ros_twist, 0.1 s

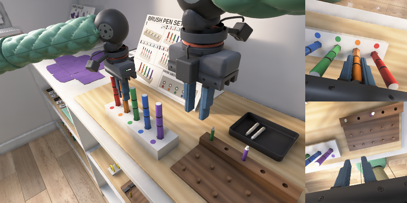R 552 27 211, 0 0 -100, -18 -98 0, 24. L 604 305 118, 0 0 -100, 23 97 0, 17. Camera 277 -103 435, 62 55 -56, 63 -78 -6

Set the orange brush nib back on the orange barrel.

right_twist: {linear: {x: 0.000, y: 0.000, z: 0.000}, angular: {x: 0.00, y: 0.00, z: 0.00}}
right_gripper: {position: 0.024}
left_twist: {linear: {x: 0.000, y: 0.000, z: 0.000}, angular: {x: 0.02, y: -0.03, z: -1.10}}
left_gripper: {position: 0.032}
